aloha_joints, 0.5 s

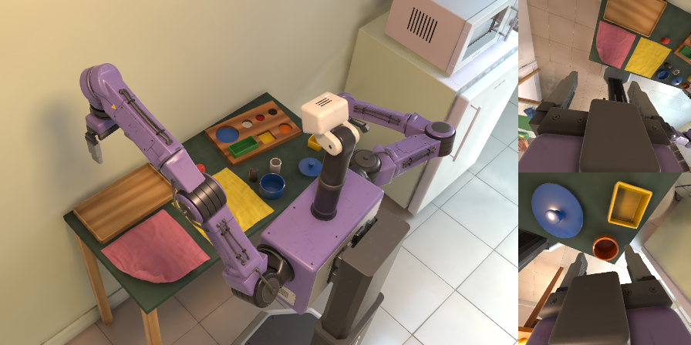R joints 88 117 79 124 -68 -95 6, 292 -504 64, 0 0 -100, 50 -87 0, 70. L joints 153 6 7 39 55 -153 64, 518 276 543, 0 0 -100, 0 -100 0, 94. Torso joints 706. Base. Camera -324 854 1672, 36 -52 -78, -77 -63 7
[2.673, 0.100, 0.126, 0.677, 0.962, -2.670, 1.123, 1.00, 1.544, 2.047, 1.377, 2.170, -1.188, -1.660, 0.111, 0.75, 0.706, 0.000, 0.000, 0.000]

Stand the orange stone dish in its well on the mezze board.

[2.674, 0.101, 0.126, 0.678, 0.961, -2.669, 1.122, 1.00, 1.539, 2.018, 1.282, 2.137, -1.284, -1.546, 0.071, 0.75, 0.706, 0.000, 0.000, 0.000]
